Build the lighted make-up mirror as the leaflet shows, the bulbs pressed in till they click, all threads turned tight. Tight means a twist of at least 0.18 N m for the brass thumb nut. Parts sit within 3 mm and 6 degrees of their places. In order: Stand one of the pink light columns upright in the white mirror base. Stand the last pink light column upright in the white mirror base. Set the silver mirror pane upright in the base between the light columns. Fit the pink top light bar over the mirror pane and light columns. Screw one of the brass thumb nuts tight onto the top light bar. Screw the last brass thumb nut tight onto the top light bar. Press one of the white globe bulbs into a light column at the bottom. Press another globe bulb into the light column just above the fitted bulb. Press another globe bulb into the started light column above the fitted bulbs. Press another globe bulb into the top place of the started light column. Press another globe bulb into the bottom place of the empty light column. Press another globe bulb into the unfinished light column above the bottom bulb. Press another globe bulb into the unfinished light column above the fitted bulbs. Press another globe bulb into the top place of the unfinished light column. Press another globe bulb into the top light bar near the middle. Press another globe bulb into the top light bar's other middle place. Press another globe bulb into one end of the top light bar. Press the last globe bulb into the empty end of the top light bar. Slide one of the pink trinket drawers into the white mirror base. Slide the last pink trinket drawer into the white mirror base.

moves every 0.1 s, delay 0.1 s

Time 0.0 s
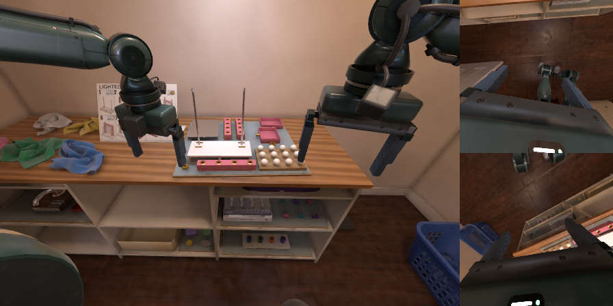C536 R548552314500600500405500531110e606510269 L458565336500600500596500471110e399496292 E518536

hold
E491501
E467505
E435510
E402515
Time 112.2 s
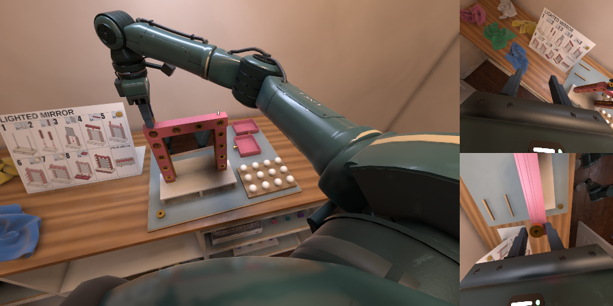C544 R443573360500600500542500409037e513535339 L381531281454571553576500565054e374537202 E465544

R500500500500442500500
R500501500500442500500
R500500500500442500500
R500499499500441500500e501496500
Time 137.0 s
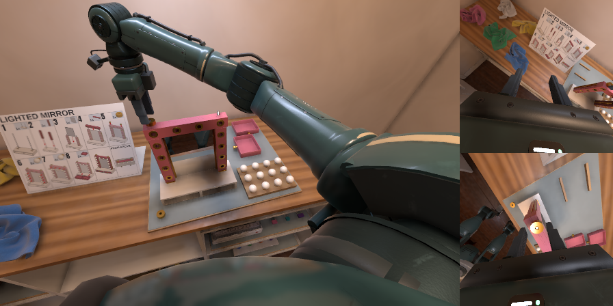C544 R441570359500600500491500600040e510537338 L381531281454571553576500565054e373537202 E465544

R475524473501467500500e486506492
R483533468501466500500
R490539462500465500500
R497543461499466500500
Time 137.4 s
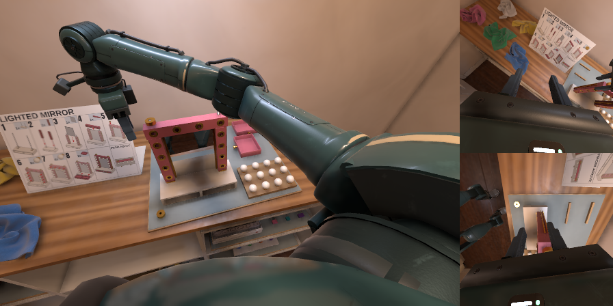C544 R431579348501600501445500584043e503540334 L381530281454571553576500565054e374537202 E465544

R502546462500467500500
R507550465500467500500
R511552469499467500500
R513553477499467500500e513524500
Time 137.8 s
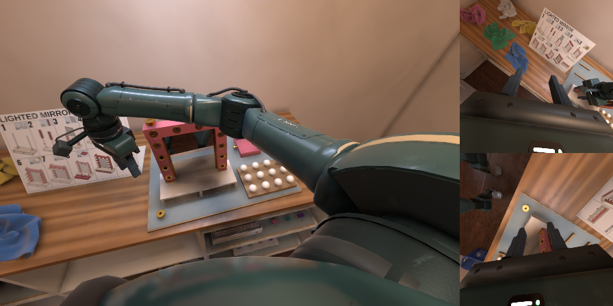C544 R432599331501600501411500545043e506553334 L381531281454571553576500565054e374537202 E465544

R513554486500467500500e513522499
R513553495500469500500e513521499
R512549503500472500500e511518499
R510539508500478500500
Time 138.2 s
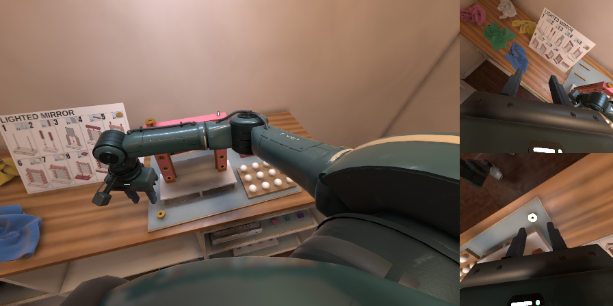C544 R437621324500600501400500503043e512564334 L381531281454571553576500565054e374537202 E465544

R507527508500484500500
R504515505500491500500
R501506502
hold
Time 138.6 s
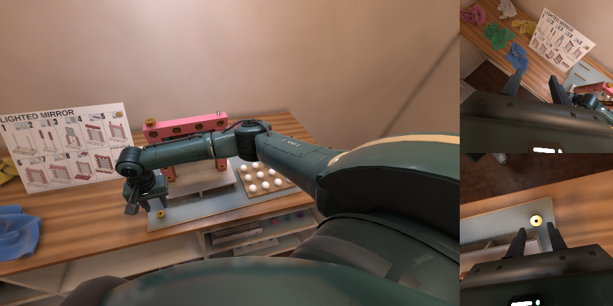C544 R441636327500600501404500472043e514568333 L381531281454571553576500565054e374537202 E465544

R500500500500500500500
hold
hold
R500507499
R500514499
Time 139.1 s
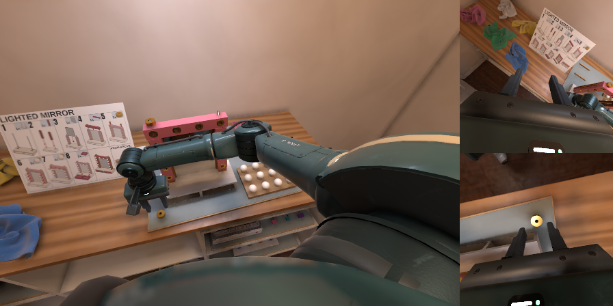C544 R441636327500600501404500472043e514568333 L381531281454571553576500565054e374537202 E465544

R499519499
R499520500
R500518499
R500513500500500500460
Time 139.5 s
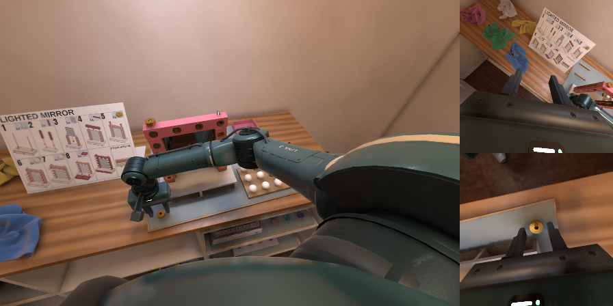C544 R441645326501600501404501472043e513572331 L381531281454571553576500565054e374537202 E465544

R500507500500500500460
R500502500500500500461
R500500500
hold
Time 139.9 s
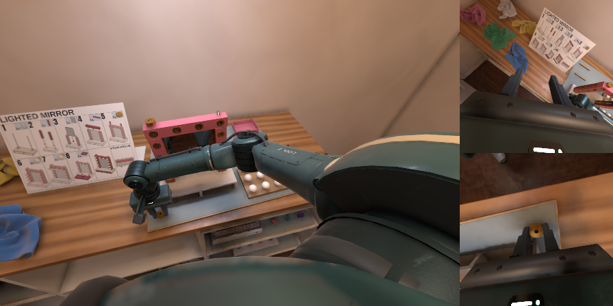C544 R441647326501600500404501472025e513573330 L381531281454571553576500565054e374537202 E465544

hold
R500498500
R500489500
R500477500500498500500
R498465501500490501500e502481510
R496459502501481501500e501476511
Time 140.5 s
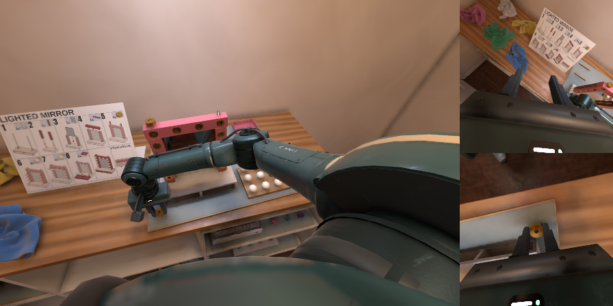C544 R441642326501600501404501470025e514571331 L381531281454571553576500565054e374537202 E465544

R496461502502474501500e501478510
R496466502502468502500e502480509
R498469503502466502500
R500468504503465502500
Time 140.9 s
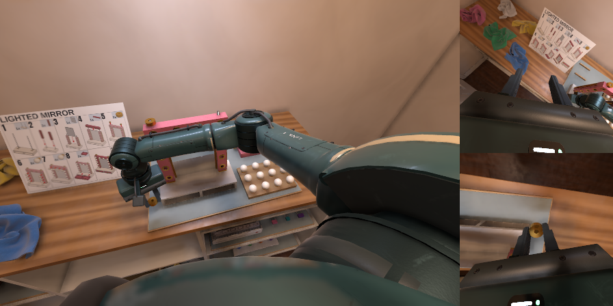C544 R439626327497600502422500437025e514562336 L381531281454571553576500565054e374537202 E465544

R503468505503465501500
R506468506503466501500
R509469506504466501500
R511469507504465501500e516479509
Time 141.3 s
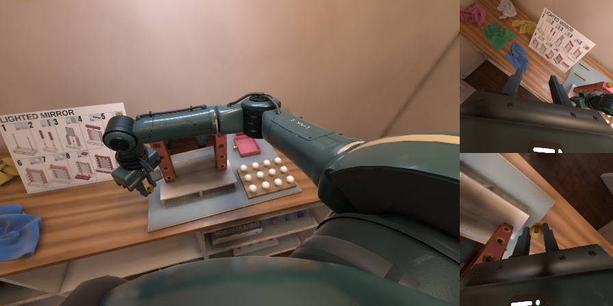C544 R440612329493600504464501407025e518554340 L381531281454571553576500565054e374537202 E465544

R513469509504466500500
R516469510505466500500
R518470511506466500500
R520471513506466500500
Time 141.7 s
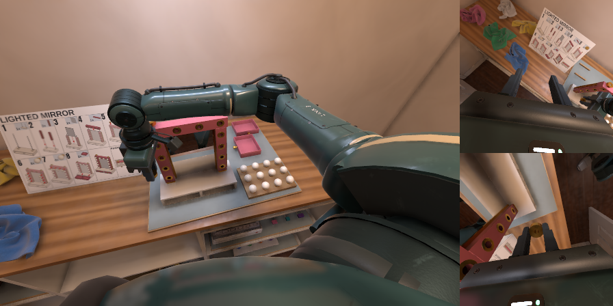C544 R446598333489599506516508402025e526546343 L381531281454571553576500565054e374537202 E465544

R523471515506466500500
R524471515506466500500
R526473517506466499500e531484502 Le500500501
R528474519507466499500
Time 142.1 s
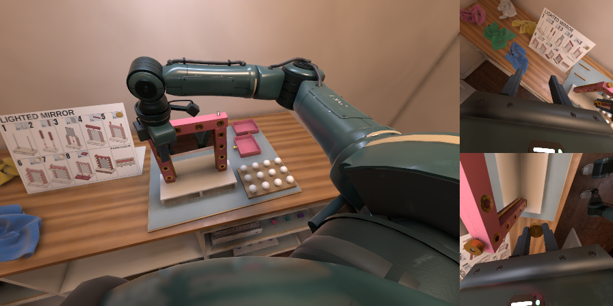C544 R456585339485598509562516423025e538539346 L381531281454571553576500565054e374537202 E465544

R529475522508466499500
R530476524508466499500
R532477525508466498500
R533478527508466498500
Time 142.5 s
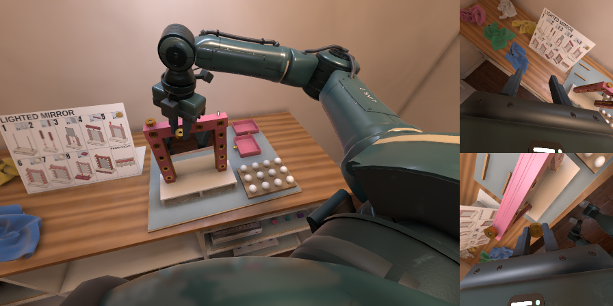C544 R468574349481598511592522466025e552535345 L381531281454571553576500565054e374537202 E465544

R534480530509466498500
R535482533509466498500
R535484534509466498500e528496491
R533489532509469498500
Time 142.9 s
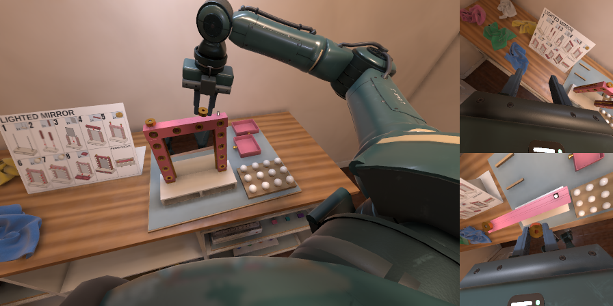C544 R483565362478597512596520518025e566533343 L381531281454571553576500565054e374537202 E465544

R523502523507478499500
R512514512504488499500
R504512505
R501505501501499500500
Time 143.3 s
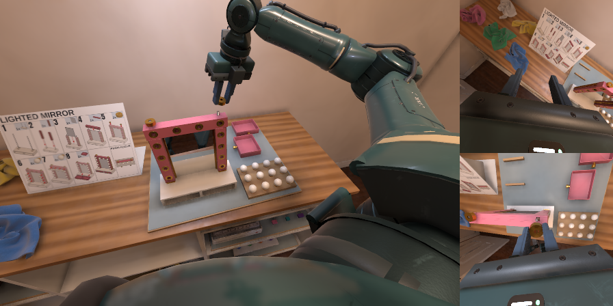C544 R493565372475596514585515551025e575534340 L381531281454571553576500565054e373537202 E465544

hold
hold
hold
R497505501
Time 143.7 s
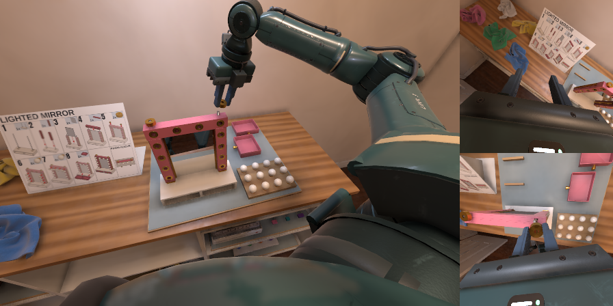C544 R494567372475596514584515551025e575535339 L381531281454571553576500565054e374537202 E465544

R495510502
R496510502
R498508501
R499506500
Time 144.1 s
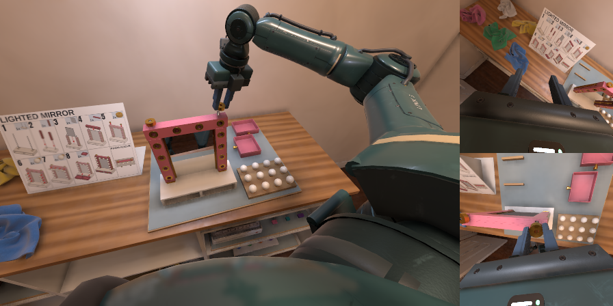C544 R493570373475596514585514551025e575536340 L381531281454571553576500565054e374537202 E465544

R500505500
R499504501
R498502502
R497503502
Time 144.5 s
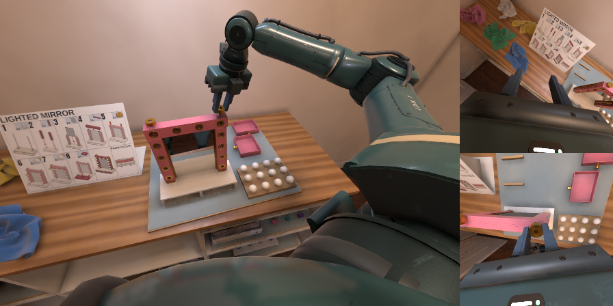C544 R492572373475596514585515551025e575536340 L381531281454571553576500565054e374537202 E465544

R496503502499499499500
R496503502497499496500
R497503502495500492500
R497501501494500489500
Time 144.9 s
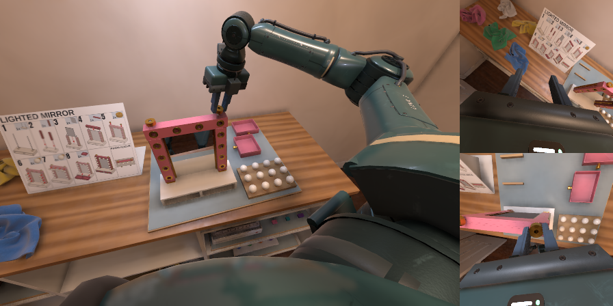C544 R491573374477597512585513552025e572536341 L381531281454571553576500565054e374537202 E465544

R497502501493500487500
R498503500494500488500
R499503500495500491500
R500502500497500495500
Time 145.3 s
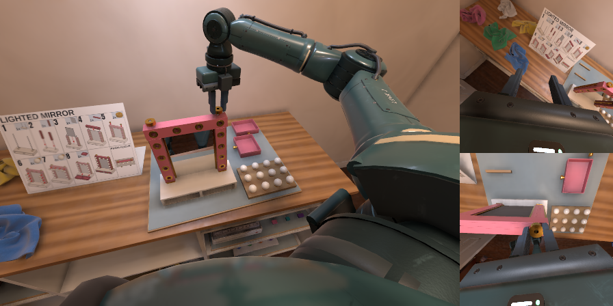C544 R491574374496600503586502551025e561534344 L381531281454571553576500565054e374537202 E465544

R500503500
hold
hold
R500502500500522500506e500496500
